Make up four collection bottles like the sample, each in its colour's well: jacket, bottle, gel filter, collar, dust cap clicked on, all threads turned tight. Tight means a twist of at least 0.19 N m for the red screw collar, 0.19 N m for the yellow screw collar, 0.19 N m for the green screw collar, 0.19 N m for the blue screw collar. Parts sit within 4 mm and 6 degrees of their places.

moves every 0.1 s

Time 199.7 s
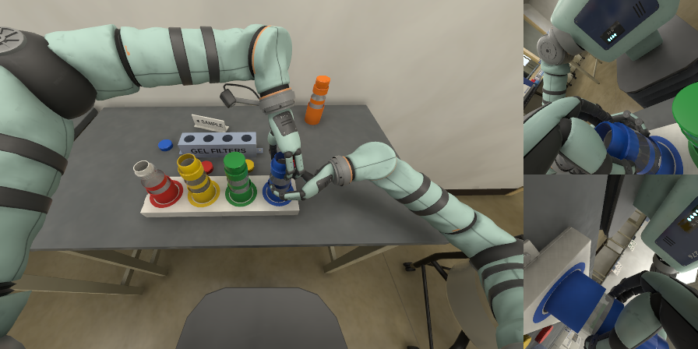C554 R509589305417529547450500413049t513508604i518569605m503569605e610590261 L508575305500600500450500587046t513491604i518433605m503433606e433526298 E500543

Rt500499500i499500500m500495500 Lt500494500i500503500m500502499
Rt500505500i500497500m500499500 Lt501480497i499511498m500505498
Rt501519498i500489499m500495499 Lt502468493i500519496m500508497
Rt502531494i500481497m500491498 Lt503467491i499520495m501511497
Rt503533491i499479495m500489497 Lt503466490i499522494m501513497
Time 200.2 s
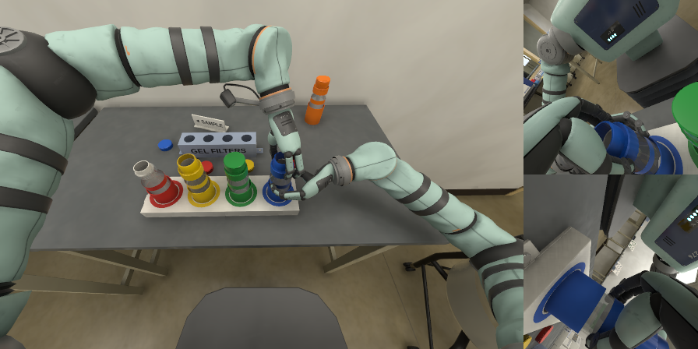C554 R509589305417529547450500413044t513511605i518567605m503567605e610590260 L508575305500600500450500587042t512489604i518434605m503434605e433526298 E500543

Rt503533491i499477495m501487497
Lt503467491
L499499499500509500500t503469491i499522495m500512497
Rm500488497 L499499500500527500500
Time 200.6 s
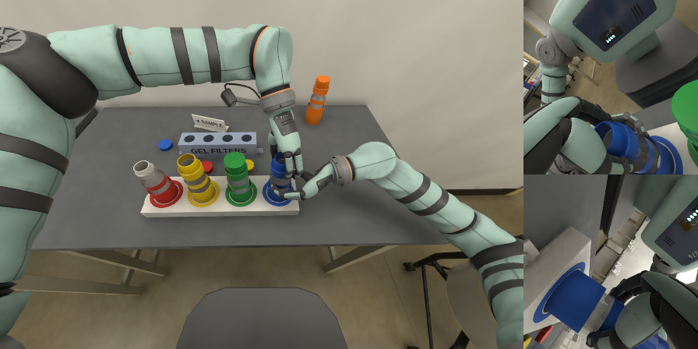C554 R509589305417529547450500413042t513512605i518566605m504566605e610590261 L508575305500600500455500589042t512489605i518434605m503434605e435526298 E500543

L499499500500542500500t503470492i500520495
L500499500501550500500
L500499499501553500500t502471493
L499499499500554500500t502472493m501511498
